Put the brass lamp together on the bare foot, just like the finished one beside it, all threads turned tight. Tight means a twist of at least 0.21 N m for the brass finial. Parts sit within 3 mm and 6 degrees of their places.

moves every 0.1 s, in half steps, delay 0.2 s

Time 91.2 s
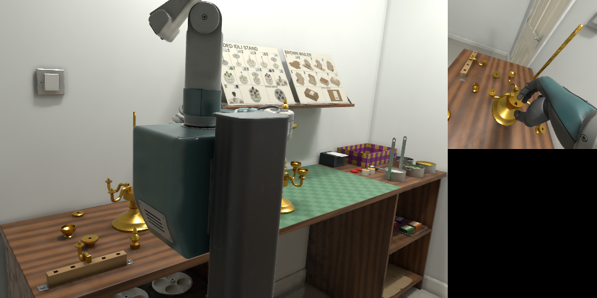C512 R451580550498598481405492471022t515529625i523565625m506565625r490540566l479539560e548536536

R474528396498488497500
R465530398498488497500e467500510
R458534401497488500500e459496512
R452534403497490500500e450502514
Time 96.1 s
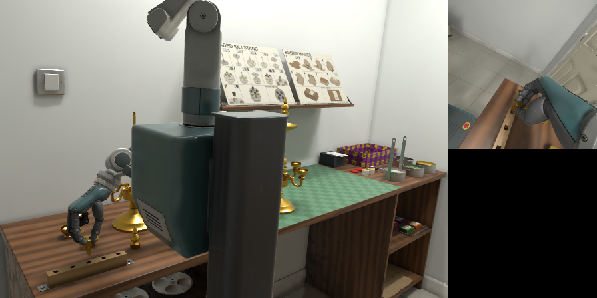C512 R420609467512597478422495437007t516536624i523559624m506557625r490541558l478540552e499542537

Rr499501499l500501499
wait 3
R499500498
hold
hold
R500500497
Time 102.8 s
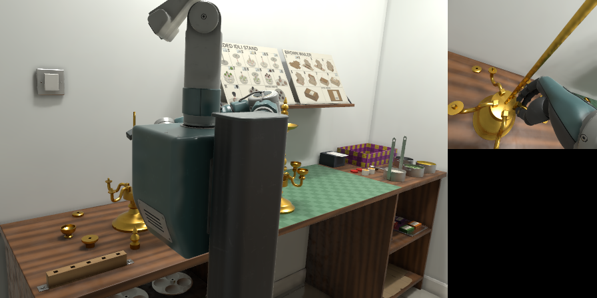C512 R439594552485599496461497592007t514535624i523558624m505556625r490543556l478542551e536524537

R500512497
R500518497
R500516497
hold
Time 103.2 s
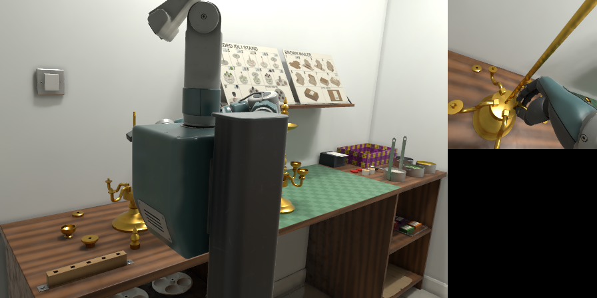C512 R439596552485599496461497592007t514535624i523558624m505556625r490543556l478542551e536525537

R500504497
hold
hold
hold
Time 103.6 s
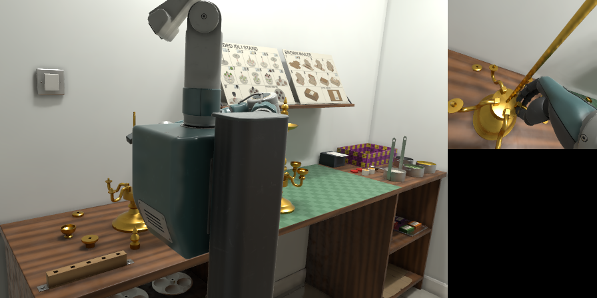C512 R439597552485599497461497592007t514535624i523558624m505556625r490543556l478542551e535526538

Rt500518493i498493497
hold
hold
R502504499500500500500t500515495i499495498m500491496
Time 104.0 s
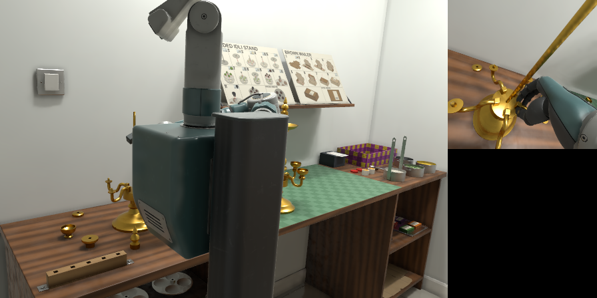C512 R439597552485599497461497592007t514535624i523558624m505556625r490543556l478542551e535526538

Rt500506499i500498500m500497499
Rt500499500i500501500m500501500
R500502497t500499500i500501500m500501500
Rt500499500i500502500m500502500
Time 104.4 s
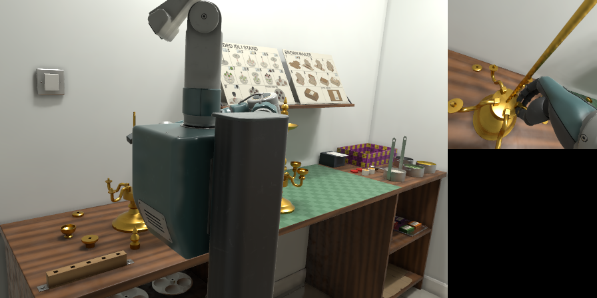C512 R439597552485599497461497592009t514534624i522559624m505556625r490543556l478542551e536526538

Rt500499500i500503500m500503500
Rt500497500i500504500m500504500
Ri500501500
Rm500505500r500499502l501499502
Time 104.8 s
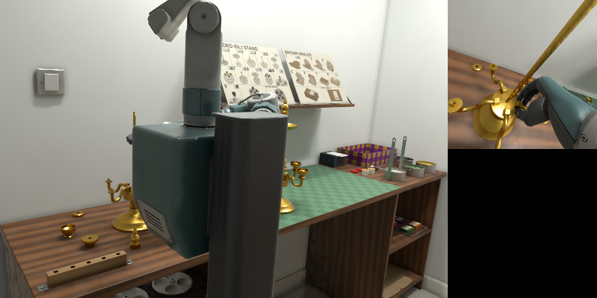C512 R439598552485599496461497592013t514532624i522561624m505559625r490543556l478542551e536526538

Rt501499500i501501501m501504500r500498504l500499503
Rt501499500i501502501r500498507l501498506
Ri501502501l500499503
R500494497t500499500r500500503
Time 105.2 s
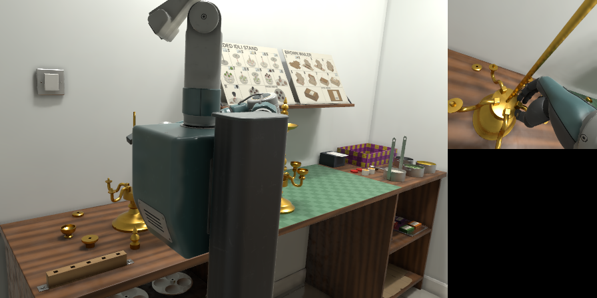C512 R439597552485599496461497592019t515530624i523563625m506564625r490541559l478541553e536526538

R504480499i500501500r500500502l500500502
R508466501r500500502e515482493
R512460503
R515462503r500500501l501500501
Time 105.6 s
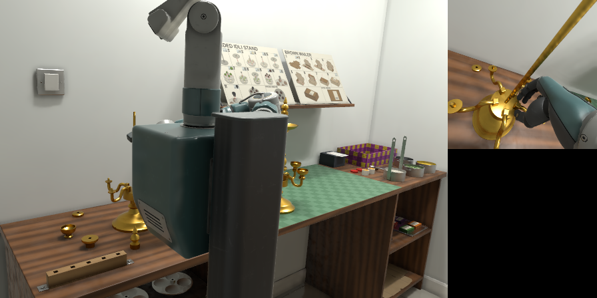C512 R439595552485599497461497592021t515529624i524565625m506565625r490541564l478540557e536526537

R512474503r500499501
hold
Rl500499501
hold
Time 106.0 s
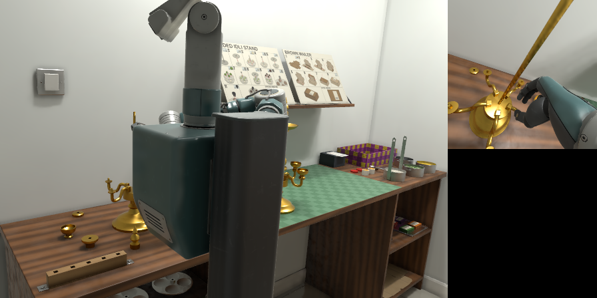C512 R442589553485599496461497592021t515529624i523565625m506565625r490540566l479540558e540522536

hold
Rt500496501i500505501m500498498
Rt500485503i498518503m499486488
Rt500471501i496530501m499482471
Rt500466498i495532497m500483460
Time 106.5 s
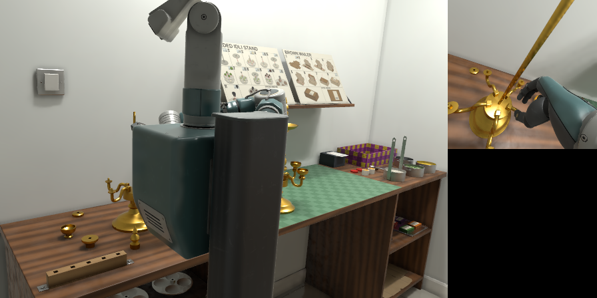C512 R442589553485599496461497592022t515528624i523566626m506564625r490540566l478539559e540522536

Rt500474496i494522495m501493466
Rm501498484
Ri497503499m501499494
Rm500500496
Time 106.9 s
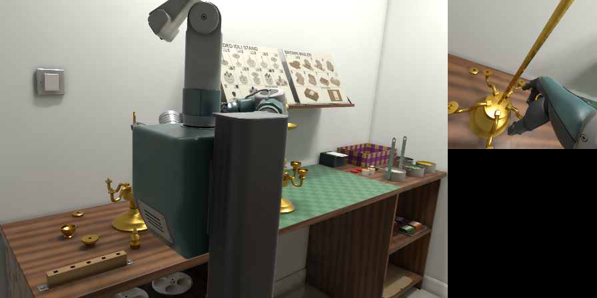C512 R442589553485599496461497592066t515492624i518602625m506543582r490540566l478539559e540522536

Rm500501497
hold
R502498499t500508502i500498501
R503492520498496504500t500513502i500493502
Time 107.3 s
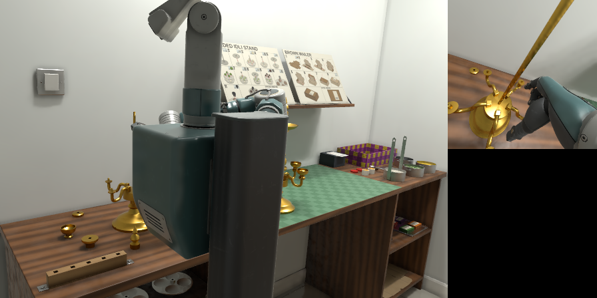C512 R442589553485599496461497592072t515487623i515606624m506543574r490540566l478539559e540522536

R507486548496492511500t500516501i500489501
R505502578491486517500t500512500i500488500
R497524596488482520500t500510500i500492499e517530502
R489544603486480521500i500491500e492534509
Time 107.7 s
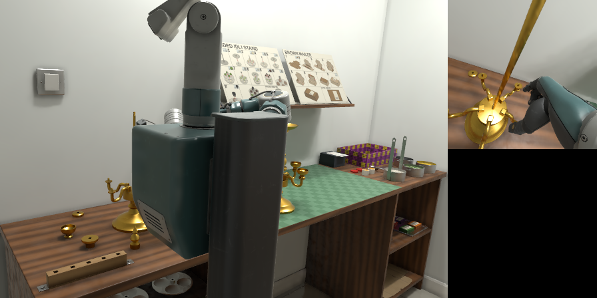C512 R443587560480598493457498590052t515502625i515595626m506544574r490540566l478539559e544524535

R482556600489482521500t500506500i500488500
R478564596490486520500t500504500i500495500
R475568591491488517500t500503500i500496500
R469572583491488512500t500503500i500497500
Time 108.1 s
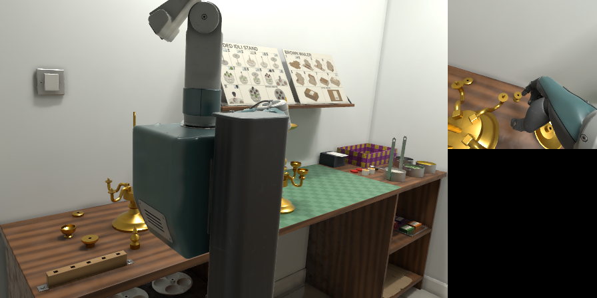C512 R440597581469593480445499584037t515511625i515581625m506544574r490540566l478539559e544531537

R468572573493490511500i500497500
R471560548495492509500t500504500i500495500m500500499
R481544525495494507500t501500500i500499500m500499500
R488522507t501500500i500501500m500499500
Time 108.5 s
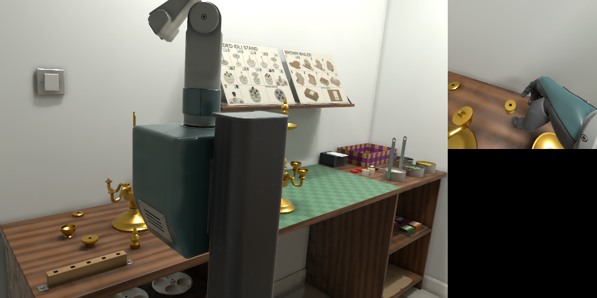C512 R434612598463588471439500579032t515514625i515578625m506544574r490540566l478539559e530548540

R493510498500500503500m500500501
R498502494
R501502494
hold
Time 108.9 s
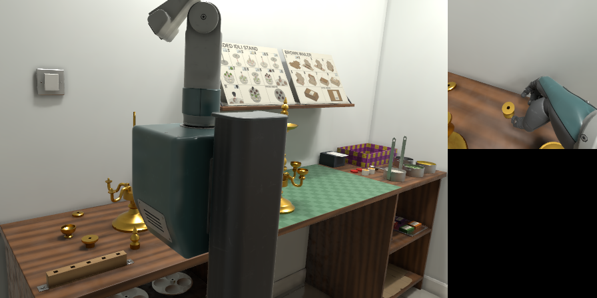C512 R431616600461587469437500578031t515515625i515578625m506543575r490540566l478539559e522556539

hold
R485506484
R472516471499500498500t500503500i500497500
R470526468m500500499
R477530477t500510499i501491499m500500498r500501498l501500499e478512497
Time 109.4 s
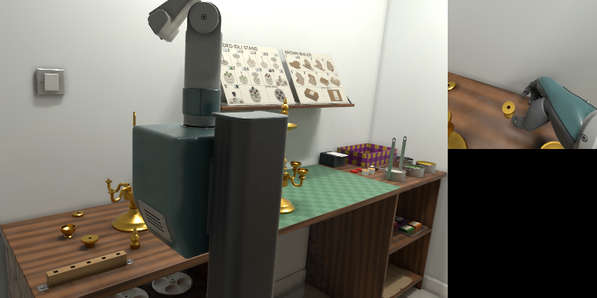C512 R431617600461587469437499578031t515515625i515578625m506543575r490540566l478539559e522556539

R490524487t499501500i500498500m500500499r500501500l501500500
R498512494t500508499i501492499m500500499r500500499l500500499
R501504494t499498500i499502500m500500501r500500501l500500501
R499500496t500498500
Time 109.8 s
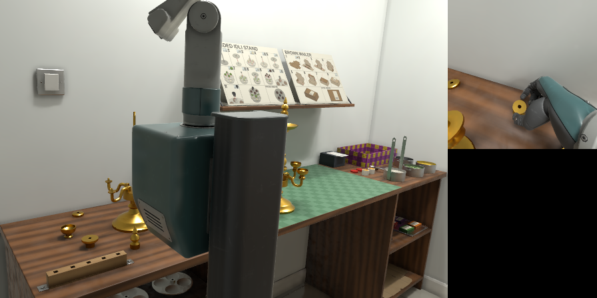C512 R426623595461587468437501578021t515521624i516572625m506543573r490541565l479539559e519558539

Rr500500501
Rt500502500i500498500
Rt500505500i500496500
Rt500505500
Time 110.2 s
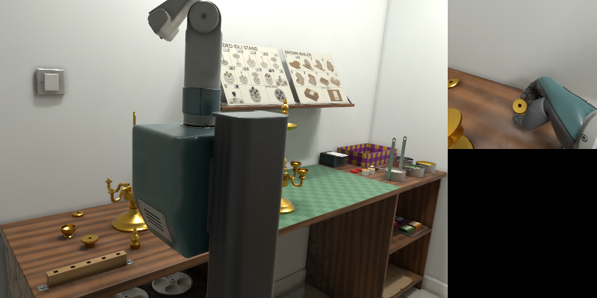C512 R426624595461587468437500578024t515520624i515574625m506543574r490540566l479539560e519558539

Rt500499500i500496500
Rt500498500i500496500
Rt500503500i500498500
Rt501512498i501492498m500500498r500500498l500500498
Rt501519496i502485496m500500497r500500497l501500497
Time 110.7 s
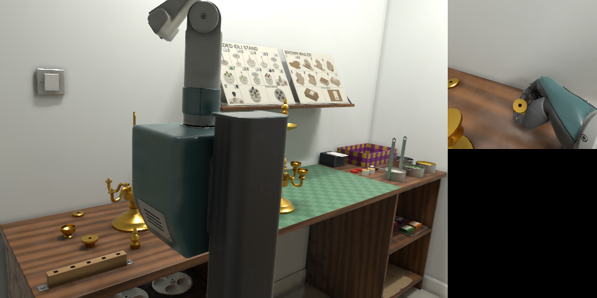C512 R426624595461587468437500578019t515522624i515569625m506543574r490540566l479539560e519558539

Rt502520494i503482494m500500497r500500497
R499486496t502520494i503480494m500500497r500500497l501501497
R499474496m500500497r500500497
R500460497m500500497r500500497l500500498
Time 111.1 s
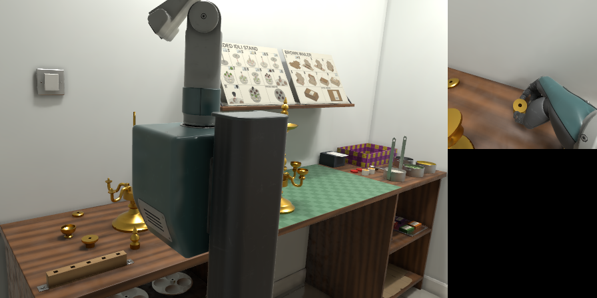C512 R426624595461587468437500578016t515525624i516568625m506543571r490540564l479539557e519558539

R502454496t502519495m500500497r500500497l500500498
R502458496
R500470497m500500497r500501497l500501498
R499482496
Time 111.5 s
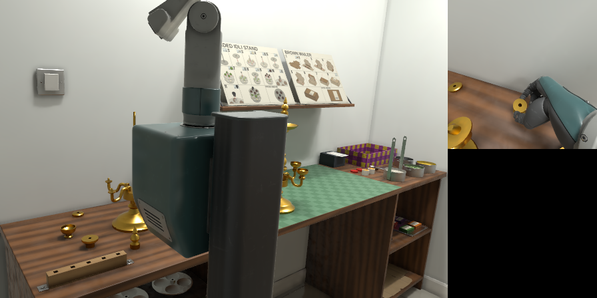C512 R426617595461587468437500578015t515526624i516568625m506544567r490540560l479540554e521554540

hold
R500494497m500501498r500501499l500501499
hold
hold
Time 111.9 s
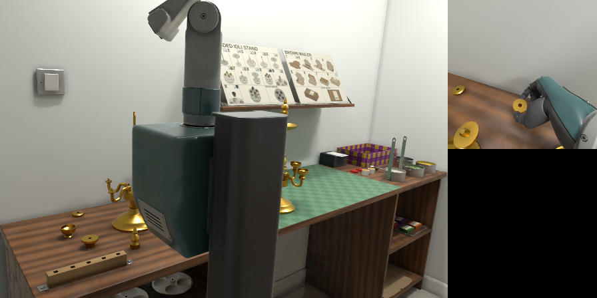C512 R426613595461587468437501578015t515525624i516568625m506544565r490541557l478541552e522552540

Rm500501499r499501499
R501492494
R502474493500498500500
R504450489500496500500
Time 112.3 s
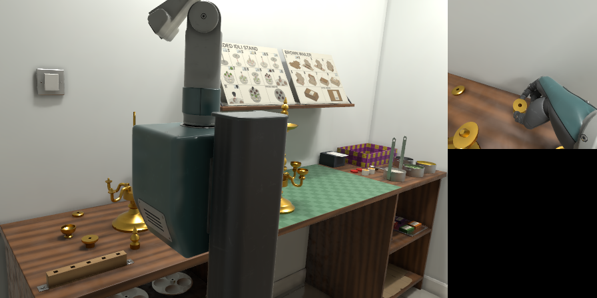C512 R426613595461587468437501578016t515525624i516568625m506545563r490542556l478541551e522552540

R508422481500492500500e521460501
R512402473500490500500e527450502
R514392466500490500500e532446498
R516394462500492500500
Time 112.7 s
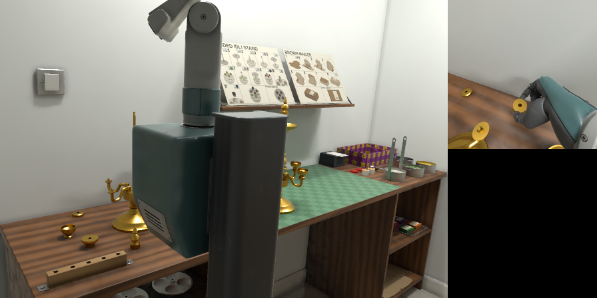C512 R427602593463587467434500575016t515525624i516568625m506545562r489542556l478541551e525547540

R515396460500492500500
R514396459500490500500
R513398455500490500500
R514398453499492498500e521458491
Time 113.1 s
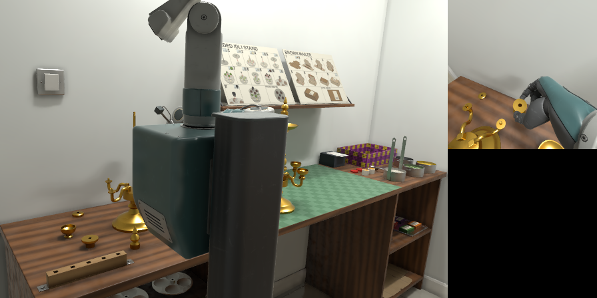C512 R430580586464587465430500571016t515525624i516568625m506545562r489542556l478541551e533536539

R515398450499492498500e520458490
R515398450500492500500e515460490
R513402449500492500500
R513402449500492500500
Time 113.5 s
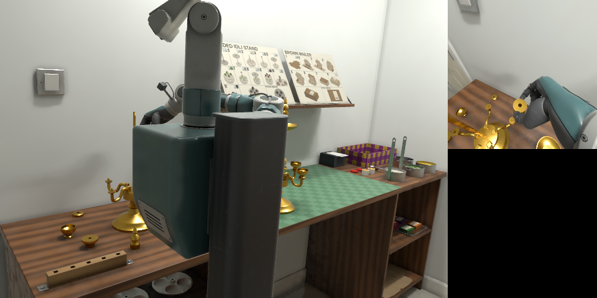C512 R433559576467587463426501567016t515525624i516568625m506545562r489542556l478541551e538528537

R512404445500492500500
R511404443500492500500
R507410441500492500500e501464489
R502422445499492498500t503520494i502481494r500501499e499466488
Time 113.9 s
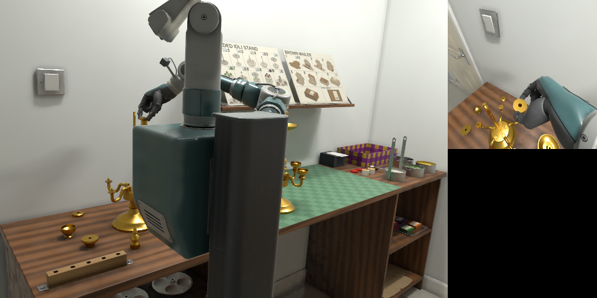C512 R436538566469587461422500563016t515525624i516568625m506545562r489542556l478541551e542521535

R497444454499492498500
R494468469
R494484482500496500500
R497492490
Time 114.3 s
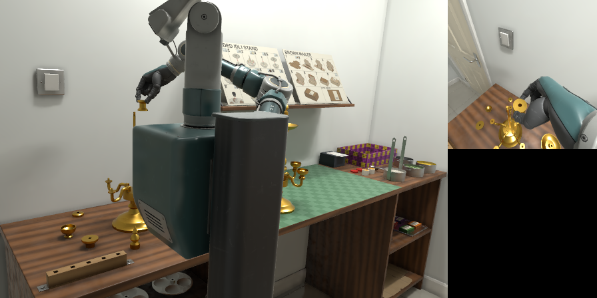C512 R436524556472587459419501559016t516526624i515568625m506545562r490543556l478541551e542514533

R499498493
hold
hold
hold
